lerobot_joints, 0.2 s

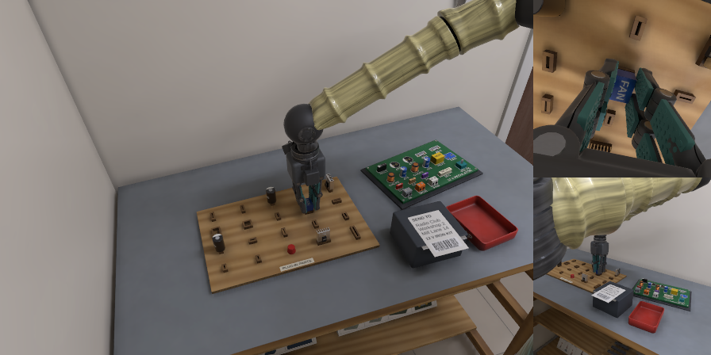R joints 110 35 51 103 -79 -61 81, 741 -152 45, 0 -1 -100, -37 -93 1, 21. Torso joints 679. Base. Camera 170 311 766, 65 -40 -65, -59 -80 -9
{"j1.pos": 109.7, "j2.pos": 34.6, "j3.pos": 51.2, "j4.pos": 102.5, "j5.pos": -78.6, "j6.pos": -61.3, "j7.pos": 81.0, "grip.pos": 18, "t1.pos": 679.3, "forward.pos": 0.0, "left.pos": 0.0, "turn_left.pos": 0.0}

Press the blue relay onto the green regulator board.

{"j1.pos": 109.7, "j2.pos": 34.6, "j3.pos": 51.2, "j4.pos": 102.5, "j5.pos": -78.6, "j6.pos": -61.2, "j7.pos": 81.0, "grip.pos": 10, "t1.pos": 679.4, "forward.pos": 0.1, "left.pos": 0.1, "turn_left.pos": 0.0}
